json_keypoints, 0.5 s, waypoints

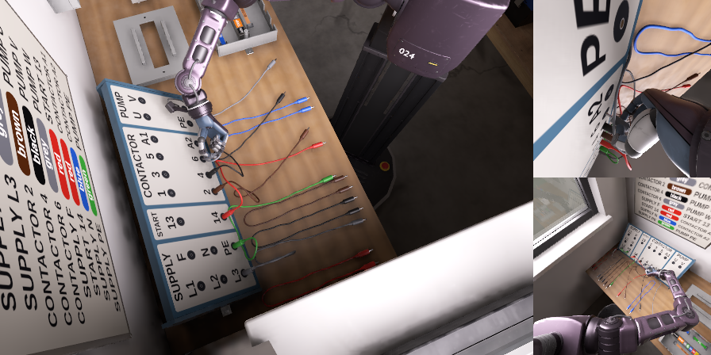R 477 -368 78, 89 40 -20, -41 56 -72, 1, tips 15 29 90, 15 48 91, 5 38 52, -8 37 47, -18 36 43. Base. Camera 760 -110 958, -32 -11 -94, -43 90 4
{"arm": {"points": [369.6, -416.4, 101.2, 481.1, -373.8, 85.3, 472.4, -361.9, 69.9], "thumb": [14.6, 29.4, 90.0], "index": [15.3, 48.4, 91.4], "middle": [5.5, 38.3, 52.3], "ring": [-8.4, 36.7, 47.0], "little": [-18.2, 35.6, 42.8]}, "base": [0.0, 0.0, 0.000]}

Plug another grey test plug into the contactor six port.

{"arm": {"points": [368.6, -415.3, 101.5, 479.9, -372.4, 85.0, 471.6, -361.2, 70.6], "thumb": [19.3, 52.9, 73.1], "index": [21.4, 27.3, 73.3], "middle": [5.5, 38.0, 51.9], "ring": [-8.6, 36.5, 46.1], "little": [-18.7, 35.5, 42.9]}}
